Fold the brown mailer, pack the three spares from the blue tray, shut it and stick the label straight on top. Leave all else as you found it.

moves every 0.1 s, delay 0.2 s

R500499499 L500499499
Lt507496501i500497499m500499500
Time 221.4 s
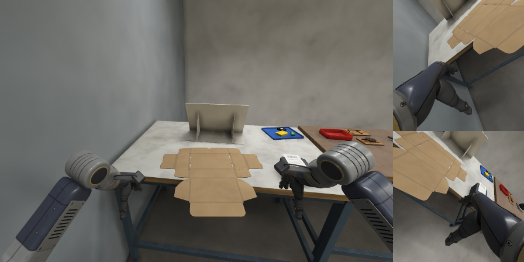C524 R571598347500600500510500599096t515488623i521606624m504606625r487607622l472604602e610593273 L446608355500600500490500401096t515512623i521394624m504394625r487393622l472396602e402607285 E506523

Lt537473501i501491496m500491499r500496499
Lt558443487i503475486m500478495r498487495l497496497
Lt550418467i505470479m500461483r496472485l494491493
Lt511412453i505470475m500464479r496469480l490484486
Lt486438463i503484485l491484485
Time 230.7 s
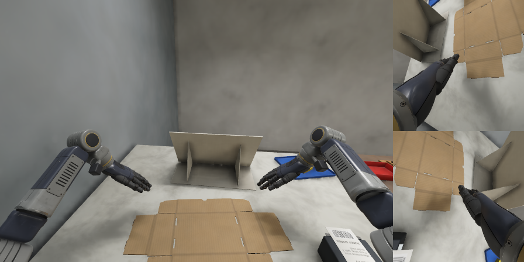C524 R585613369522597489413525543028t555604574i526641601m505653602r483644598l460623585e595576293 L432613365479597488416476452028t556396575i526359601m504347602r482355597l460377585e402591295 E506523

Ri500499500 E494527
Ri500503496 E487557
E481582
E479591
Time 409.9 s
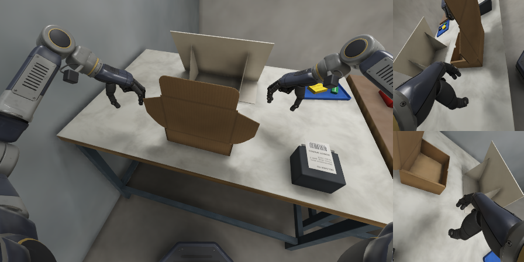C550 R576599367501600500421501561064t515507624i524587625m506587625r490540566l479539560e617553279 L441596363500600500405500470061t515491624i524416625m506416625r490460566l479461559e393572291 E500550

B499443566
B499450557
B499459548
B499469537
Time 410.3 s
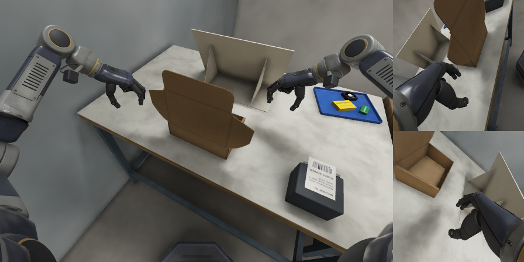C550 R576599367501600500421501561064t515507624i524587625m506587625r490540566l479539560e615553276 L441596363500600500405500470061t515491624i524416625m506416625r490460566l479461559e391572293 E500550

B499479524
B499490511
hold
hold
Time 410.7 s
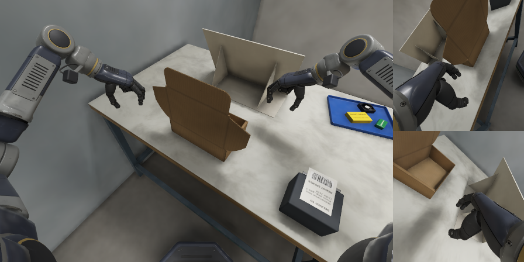C550 R576599366501600500421501561064t515507624i524587625m506587625r490540566l479539560e616553278 L441596363500600500405500470061t515491624i524416625m506416625r490460566l479461559e392572291 E500550

hold
hold
hold
E494500
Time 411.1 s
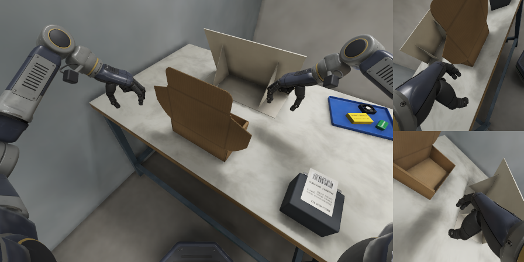C550 R576599366501600500421501561064t515507624i524587625m506587625r490540566l479539560e618553278 L441596363501600500405500470061t515491624i524416625m506416625r490460566l479461559e393572290 E500550

E473495
E443489
E417484
E410483
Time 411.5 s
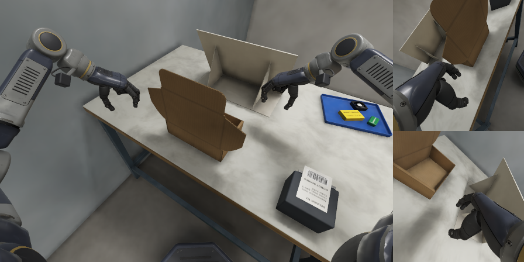C550 R568599371501600500417501556064t515507624i524587625m506587625r490540566l479539560e614553285 L433596359500600500407500464061t515491624i524416625m506416625r490460566l479461559e389572283 E497549

E426486
hold
hold
hold
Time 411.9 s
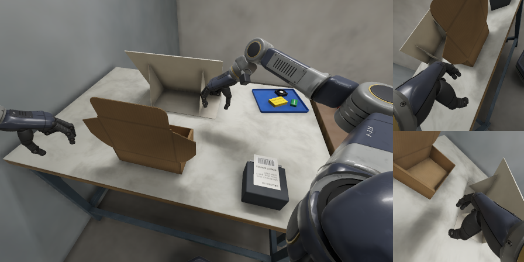C546 R515601384501600500403501524064t515507624i524587625m506587625r490540566l479539560e588555320 L393597327501600500425500434061t515491624i524416625m506416625r490460566l479461559e377573241 E476545

hold
hold
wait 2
R535502507500514500500t500507500i500493500m500493500
R570505515501529501500t500512500i500488500m500488500e539499468
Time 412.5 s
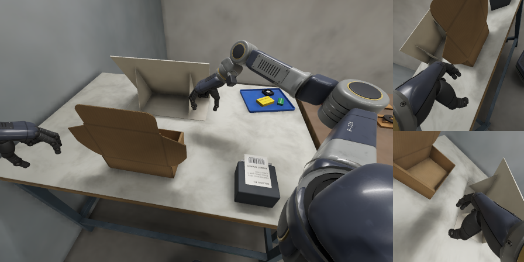C545 R508601385501600500402501520064t515507624i524587625m506587625r490540566l479539560e584555324 L389598322501600500427500431061t515491624i524416625m506416625r490460566l479461559e377573236 E474545

R585507518501534501500t500512500i500488500m500488500e539497464
R584507518501534501500t500511500i500489500m500489500e530497468
R580509522501534501500t501507499i499496500m500496499l500500499e521498475
R577511526501533501500t500499500i500498500m500497500l500499500e513502483
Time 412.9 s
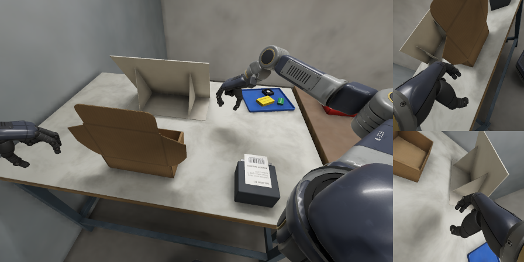C545 R541604393500600501422499563038t515520624i524574625m506574625r490540566l479539560e600554309 L389597322500600500427500431061t515491624i524416625m506416625r490460566l479461559e376573236 E474545

R575514532501533500500t500502500i500498500m500497500l500499500e503502497
R573517537501533500500t501514497i499491498m500492498r500500498l500500499e495504508
R565517537501530500500t500504500i500498500m500499500r499500500l500501500e489507514
R554515532501526500500t500498500i500501500r500500501e485508520
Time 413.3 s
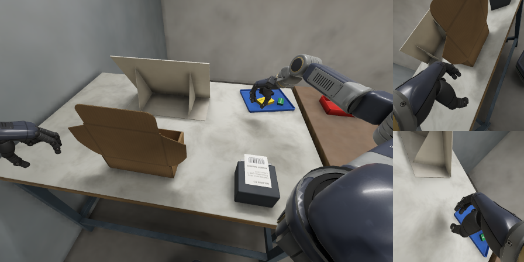C545 R571609405499600502457498590032t515523624i524570625m506570625r490540566l479538559e603554305 L389597322501600500427500431061t515491624i524416625m506416625r490460566l479461559e377573236 E474545

R537510523501518499500i501504501e486508516
R521505514501511499500e489505511
R509501506e494502507
Re497501503
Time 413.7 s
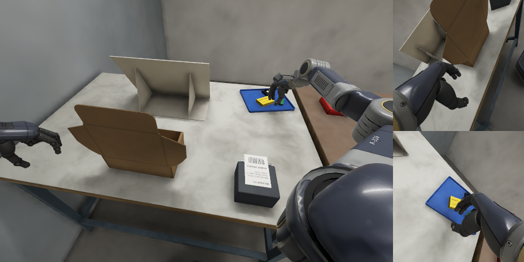C545 R593616417499600503491497600030t515524624i524570625m506569625r490540566l478540559e597558312 L389598322500600500427500431061t515491624i524416625m506416625r490460566l479461559e377573236 E474545

R499499499
hold
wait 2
R498498499
hold
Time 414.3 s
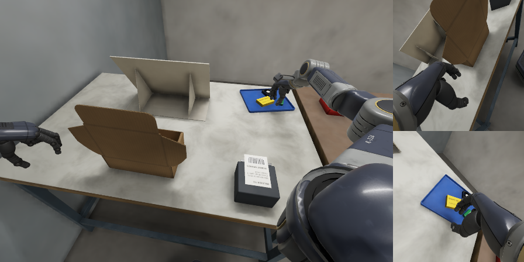C545 R594616418500600503492497600031t515524624i524570625m506569625r490540566l478540559e597559313 L389598322500600500427500431061t515491624i524416625m506416625r490460566l479461559e377573236 E474545

hold
hold
R502514502t500502500i500499500m500499500
R505528505t501511498i499494499m500495498r500500498l501500499
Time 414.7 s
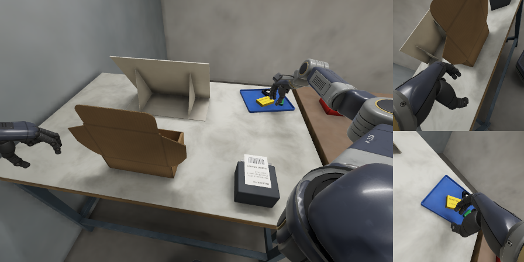C545 R593616418500600503492497600031t515524624i524570625m506569625r490540566l478540559e597559313 L389598322500600500427500431061t515491624i524416625m506416625r490460566l479461559e377573236 E474545

R503528504t500502500i500499500m500499500r500500499l501500500
R501520501t501511498i499494499m500494499r500500498l500500499
R500516499t499497501i500501500m500500501r500500501l500499501
R500514498t500504499i500497499m500498499r499500500l500499500
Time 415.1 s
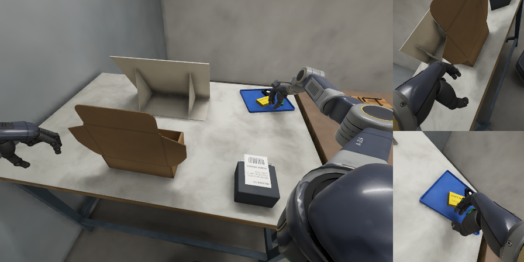C545 R595625420499600503492497600021t516530623i523566625m506566624r490540565l479540559e594565315 L389598322500600500427500431061t515491624i524416625m506416625r490460566l479461559e377573236 E474545

R500508499t499494502i501502501m500502501r500500501l500500501
hold
Ri500502501
hold
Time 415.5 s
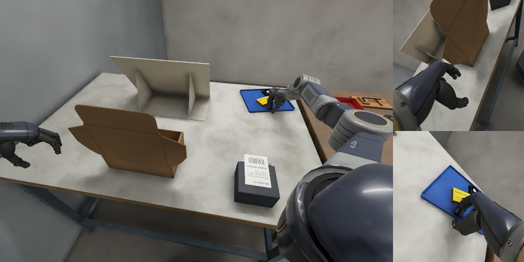C545 R595631420500600503492497600019t516531623i524565624m506565624r490540565l479539559e593569316 L389598322500600500427500431061t515491624i524416625m506416625r490460566l479461559e377573236 E474545

hold
hold
hold
R500498498
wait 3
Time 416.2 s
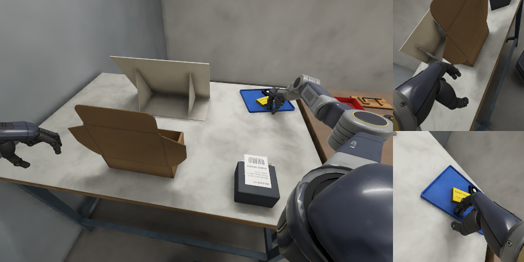C545 R595631420500600503492497600025t515527625i524567625m506566625r490540566l478539560e593569316 L389598322500600500427500431061t515491624i524416625m506416625r490460566l479461559e377573236 E474545

Rt500507500i500495500m500495500
hold
Rt500507500i500494500m500495500
Rt500506500i500494500m500495500
Rt500506500i500494500m500495500
Rt500506500i500494500m500495500
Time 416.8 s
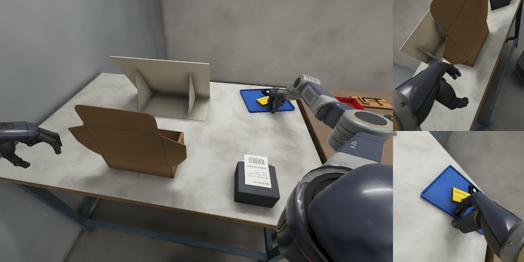C545 R595631420500600503492497600013t515533625i524562626m506562625r490540566l478539560e593569316 L389598322500600500427500431061t515491624i524416625m506416625r490460566l479461559e377573236 E474545

Rt500506500i500494500m500495500
Rt500505500i500494500m500495500
Rt500503499i500497499m500499499
Rt501511496i499495497m500497497r500500499l500500499
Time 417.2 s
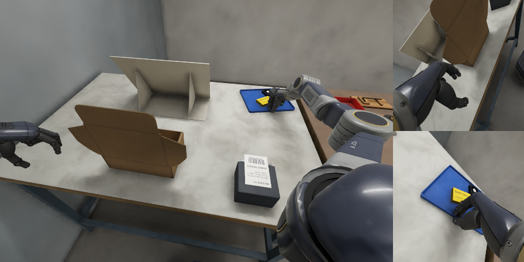C545 R595631420500600503492497600001t515540625i524556626m506556626r490540566l478539560e593569316 L389598322500600500427500431061t515491624i524416625m506416625r490460566l479461559e377573236 E474545

Rt502518493i498492496m500494496r500500497l501500497
Rt502522490i497490495m499491495
Rt502521491i497489496r500500497l501501497
Rm499491496r500500497l501500498
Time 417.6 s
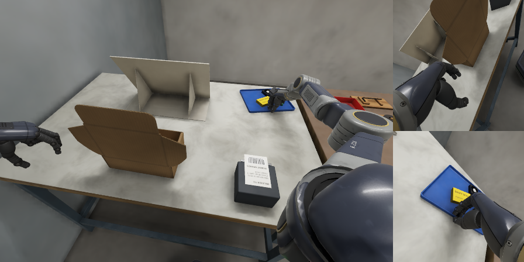C545 R595631420500600503492497600000t515541625i524555626m506555625r490540565l479539559e593569316 L389598322500600500427500431061t515491624i524416625m506416625r490460566l479461559e377573236 E474545

Rl500500498
Rr500500497l500500498
hold
R499499498r500500497l500501498e499496502
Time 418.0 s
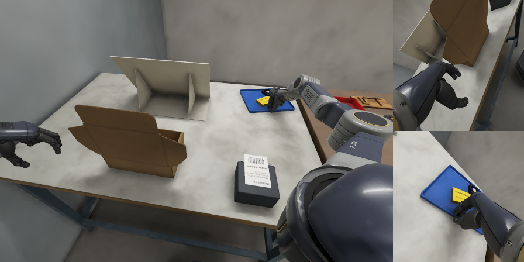C545 R595631420500600503492497600000t515542624i524554626m506555625r491540561l479540555e593569316 L389598322500600500427500431061t515491624i524416625m506416625r490460566l479461559e377573236 E474545

R498499495
R498499493
R498499493i497489495m500492496r499501499l500501498
R498499494
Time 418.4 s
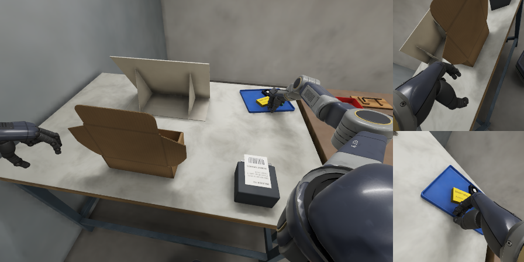C545 R594631419500600503492497600000t515542624i524554626m506555625r491540558l479541553e594567315 L389598322500600500427500431061t515491624i524416625m506416625r490460566l479461559e377573236 E474545

hold
Rr500501499
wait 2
R498498496r500502499
R497498491
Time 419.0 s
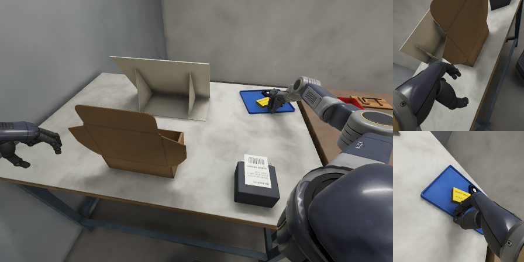C545 R594631417500600503492497600000t515542624i523554625m507555625r490542557l478541551e596567313 L389598322500600500427500431061t515491624i524416625m506416625r490460566l479461559e377573236 E474545

R495498484
R493498478
R490498471
R487498466
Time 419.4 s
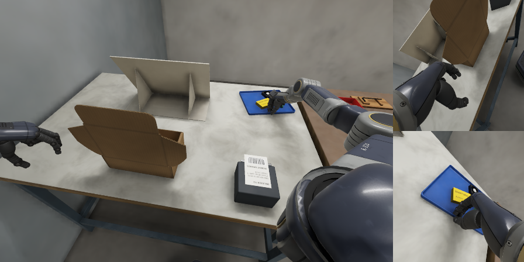C545 R593631414500600503492497600000t515542624i523555626m507555625r490543556l478541551e599565310 L389598322500600500427500431061t515491624i524416625m506416625r490460566l479461559e377573235 E474545

R486498462e517481475
R485499459e514479476
R484499458e512480475
R484499459e509483478
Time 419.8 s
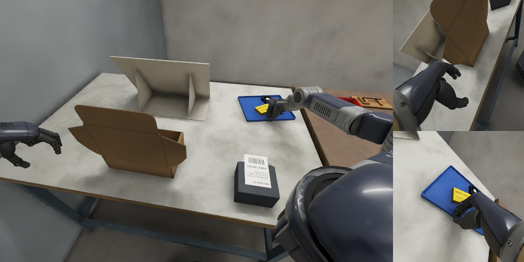C545 R588631400500600504492496600000t515542624i523555626m507555625r490543556l478541551e607559299 L389598322500600500427500431061t515491624i524416625m506416625r490460566l479461559e377574236 E474545

R486498462e507483479
R487498465
R488499470
R490499475
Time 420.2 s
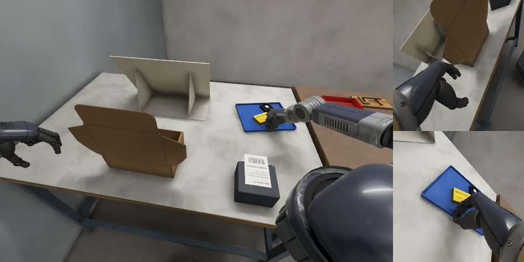C545 R581631383500600504492496600000t515542624i523555626m507555625r490543556l478541551e612550288 L389597322501600500427500431061t515491624i524416625m506416625r490460566l479461559e377573236 E474545

R494499482
R496499489
hold
R499499498
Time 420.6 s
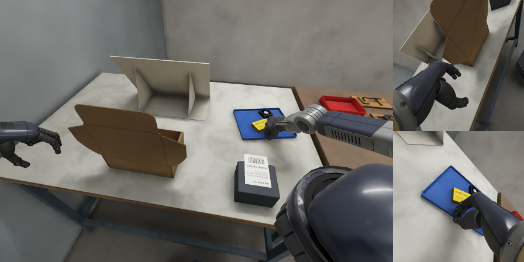C545 R577631372500600504492496600000t515542624i523555626m507555625r490543556l478541551e614548281 L389597322501600500427500431061t515491624i524416625m506416625r490460566l479461559e377573236 E474545

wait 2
Rt502515494i498491497m499494497
Rt501505498i500497499m500498499
Rt500499500i500501500m500501500
Rt500498500i500502500m500502500
Rt500497500i500503500m500503500
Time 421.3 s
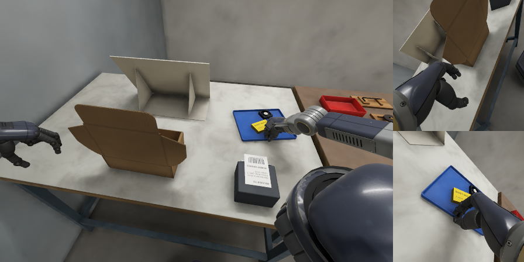C545 R577631371500600503492497600000t515541624i524555626m506555625r490543556l478541551e614548280 L389597322500600500427500431061t515491624i524416625m506416625r490460566l479461559e377573236 E474545

Rt500496500i500504500m500504500
Rt500487500i500511500m500512500r500498504l500500503
Rt500480500i500516500m500519501r500499503l500499503
Rt500475500i499519500m500521501r500498507l501498506
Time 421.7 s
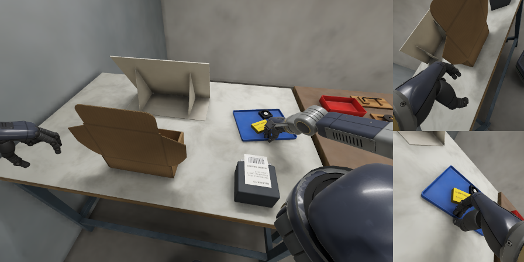C545 R577631371500600503492497600011t515535625i524561626m507561625r490543557l478541551e614548280 L389597322501600500427500431061t515491624i524416625m506416625r490460566l479461559e377573236 E474545

Rt500476500i500523500m500523500r500499504l500499504
R500499499m500514499r500500504l500500503
Rr500500502l500500502
Rr500500502
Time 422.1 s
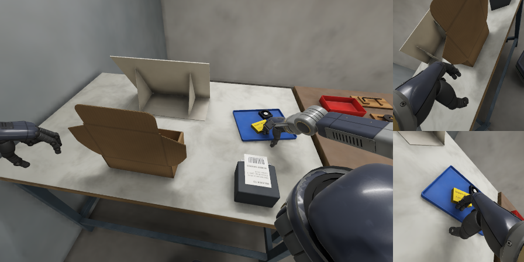C545 R577631371500600503492497600060t515509625i523584626m507585626r490541562l478540557e614548280 L389597322501600500427500431061t515491624i524416625m506416625r490460566l479461559e377573236 E474545

Rr500500502
R500497499r500500502l500500501
R500485499r500499501e498489500
R500473500500501500500r500499501e497478497
R501466506500507500500l501499501e496481501
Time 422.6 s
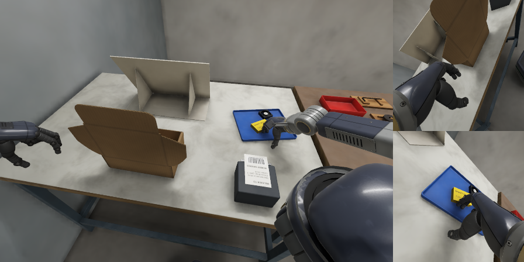C545 R577630371500600503492497600070t515504625i524589626m507589625r490541566l478540559e614546280 L389597322500600500427500431061t515491624i524416625m506416625r490460566l479461559e377573236 E474545

R503465514500515500500e495491509
R505477523499522500500e493499522
R505490529499527501500e489501534
R506496531500529501500e484500540
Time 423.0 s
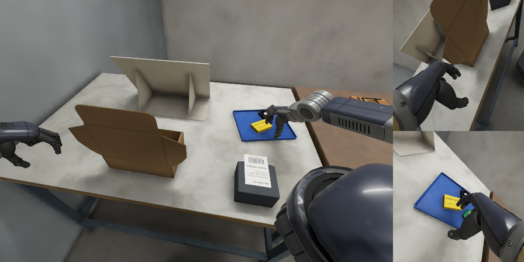C545 R578617374500600503503497600070t515504625i524589626m507589625r490540566l479539560e612541281 L389598322501600500427500431061t515491624i524416625m506416625r490460566l479461559e377573236 E474545

R506497531500529500500
R506496530499529500500
R506495530499530500500
R505496530500530499500e469505542
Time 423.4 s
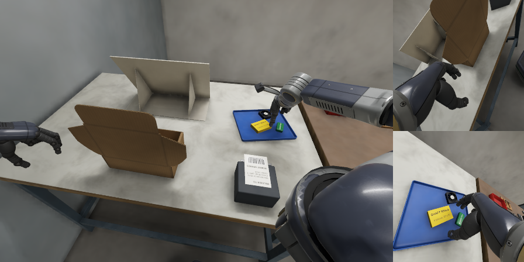C545 R580615388500600502544498590070t515504625i524589626m507589625r490540566l479539560e606541296 L389598322500600500427500431061t515491624i524416625m506416625r490460566l479461559e377573236 E474545

R505496531500529499500e465506541
R506496531499529500500e460511541
R506496529499528500500
R504497520500520500500
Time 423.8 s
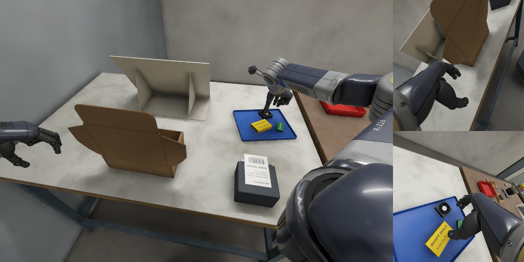C545 R583613404500600501583500556070t515504625i524589626m507589625r490540566l479539560e589545318 L389597322500600500427500431061t515491624i524416625m506416625r490460566l479461559e377573236 E474545

R502498511500512500500
hold
R500499500501501499500
hold
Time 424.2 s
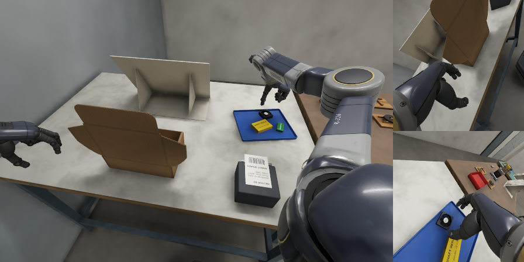C545 R585612411499600499594501533070t515504625i524590626m507589625r490540566l479539560e579549326 L389598322500600500427500431061t515491624i524416625m506416625r490460566l479461559e377573235 E474545

hold
R500499499500500500500
hold
R500509498
R501527498500498500500
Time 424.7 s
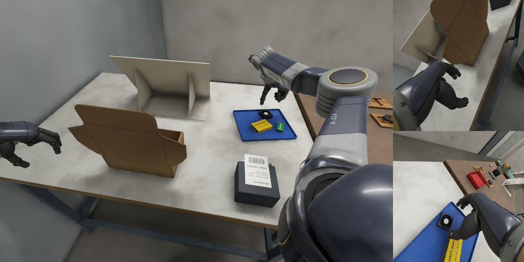C545 R585612412500600500595500532070t515504625i524590626m507589625r490540566l479539560e578549326 L389597322501600500427500431061t515491624i524416625m506416625r490460566l479461559e377573236 E474545

R501535498
R501531498e497514502
R500523499
R500520499
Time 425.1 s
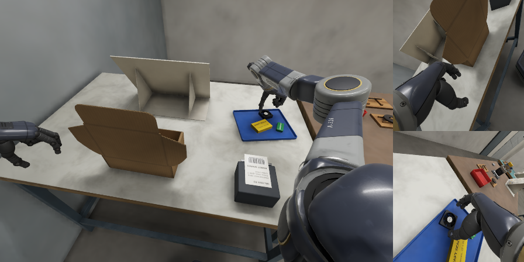C545 R585623411500600500594500533070t515504625i524590626m507589625r490540566l479539560e579555327 L389597322500600500427500431061t515491624i524416625m506416625r490460566l479461559e377573236 E474545

R500515498
hold
hold
hold
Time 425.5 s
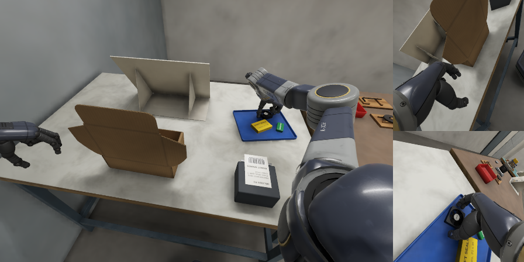C545 R585631411500600500594500533070t515504625i524590626m507589625r490540566l479539560e578559327 L389598322500600500427500431061t515491624i524416625m506416625r490460566l479461559e377573236 E474545

Rt500507500i500494500m500491501
Rt500510500i500490500m500488501
Rt500510499i500490499m500488500
R499500499t500509500i500489500m500489500
Rt500510500i500495500m500494500
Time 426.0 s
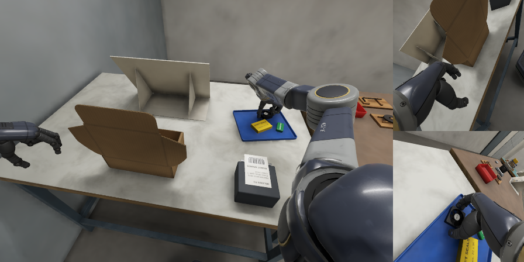C545 R585631411500600500594500533059t515509625i524584626m507583626r490540566l479539560e578559328 L389598322501600500427500431061t515491624i524416625m506416625r490460566l479461559e377573236 E474545

Rt500498500i500495500m499500500
Rt500502499i500499499m500498499l500500499
Rt501508499i499496499m500495498r500500498l500500498
Rt501516498i499495499m500493498r500500497l501500497
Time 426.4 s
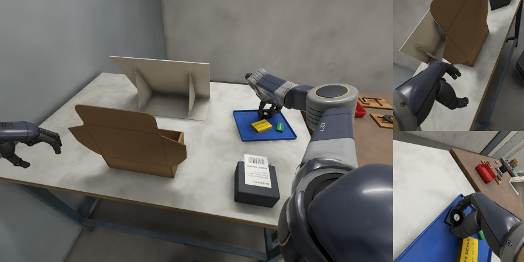C545 R585631411500600500594500533047t515514625i524577626m506576626r490540566l479539560e578559328 L389598322501600500427500431061t515491624i524416625m506416625r490460566l479461559e377573236 E474545

Rr500500497
R500497499t501515498i500493499m500492498r500500497l501501497
R501492499i500492499r500500497
R501482499r500500497l500500498
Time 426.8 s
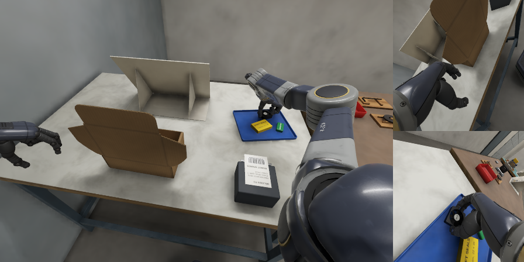C545 R585631411500600500594500533045t515515624i523576625m506576625r490540564l479539557e578559328 L389598322501600500427500431061t515491624i524416625m506416625r490460566l479461559e377573236 E474545

R500471499i499493499r500500497l500500498
R499460498500499500500e502478497
R499449497500498500500r500501497l500501498e503472495
R493453493500491500500e511473488
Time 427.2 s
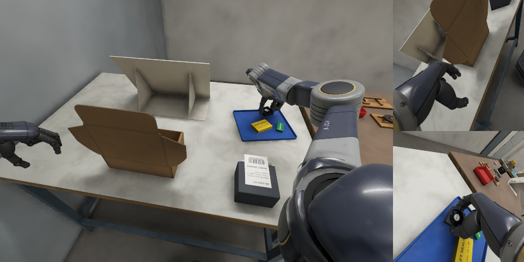C545 R585622411500600500594500534045t515515624i524576625m507575625r491540560l479539554e579552326 L389598322500600500427500431061t515491624i524416625m506416625r490460566l479461559e377573235 E474545

R483472484500478500500e526482479
R477488478500470500500r499501499l500501499e533492474
R476494477500468501500
R476497478500468501500
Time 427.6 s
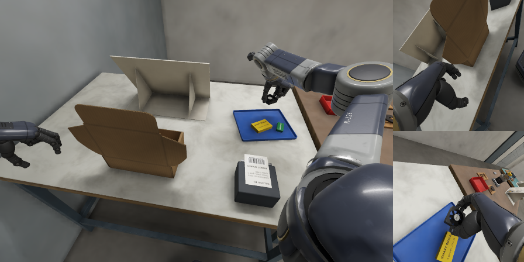C545 R580606407500600500584500554045t515515624i524576625m507575625r491541558l479540552e590543318 L389598322501600500427500431061t515491624i524416625m506416625r490460566l479461559e377573236 E474545

R475498478500468500500r500501499l500501499
R474498478500468500500e519499477
R475498477500468501500e517500478
R476498477500468501500e516505479
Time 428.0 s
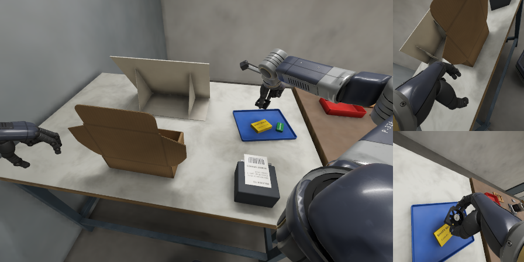C545 R570605399501600500554500584045t515515624i524576625m507575625r490541557l478541552e598543309 L389598322501600500427500431061t515491624i524416625m506416625r490460566l479461559e377573236 E474545

R476498477500468501500e513507482
R475498478499468501500e511509485
R475498478500468501500e509512488
R476498478500468500500e509515489
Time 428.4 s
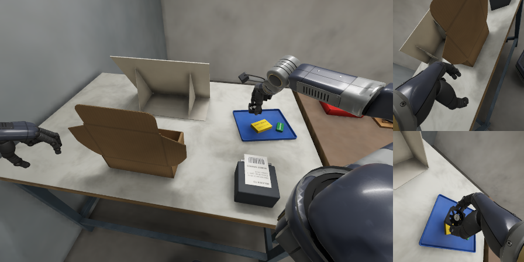C545 R559605389500600500507500600045t515515624i524576625m507575625r490542556l478542551e605544299 L389598322501600500427500431061t515491624i524416625m506416625r490460566l479461559e377573236 E474545

R476497478500467500500e506517494
R475498477499467501500e503519499
R474499476500468501500e500519503
R468499475500469500500e497516508
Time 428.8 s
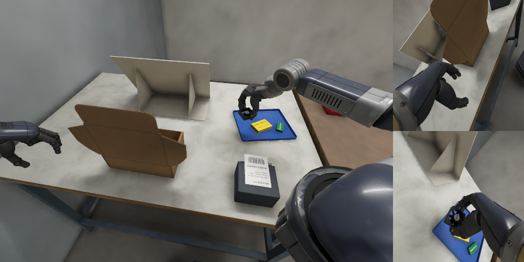C545 R547604378500600500453500588045t515515624i524576625m507575625r490542556l478542551e609552294 L389598322501600500427500431061t515491624i524416625m506416625r490460566l479461559e377573236 E474545

R459499472500470500500e494513513
R452500469500471500500e490510519
R450500468500472500500e486509524
R450500469500472500500e483507527
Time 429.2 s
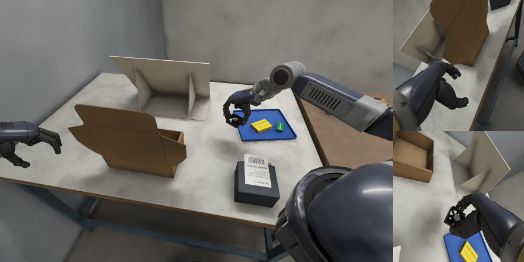C545 R534603368500600500422500562045t515515624i524576625m507575625r490542556l478542551e608556297 L389597322500600500427500431061t515491624i524416625m506416625r490460566l479461559e377573236 E474545

R451500469500473500500e478506530
R450500471499475500500e473505533
R448501476499477501500e468503535
R446502485500483501500
